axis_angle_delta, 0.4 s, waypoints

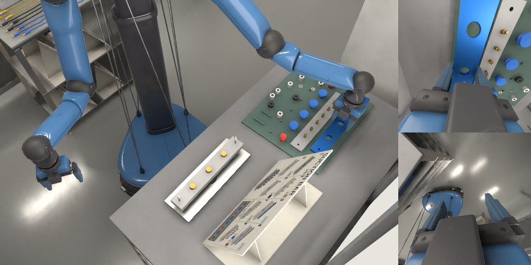R 445 -377 115, 0 0 -100, 0 -100 0, 94. L 491 631 90, 0 0 -100, -85 -52 0, 52. Base. Camera 1078 -38 1207, -53 12 -84, 27 96 -4

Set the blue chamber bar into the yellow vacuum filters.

right position: 0.0 -0.1 0.0; rotation: 0.76 -0.65 0.01 0.1
left position: -2.4 -2.4 5.1; rotation: -0.65 0.75 -0.07 0.1; gripper: 4.2
base: 0.0 0.0 0.0
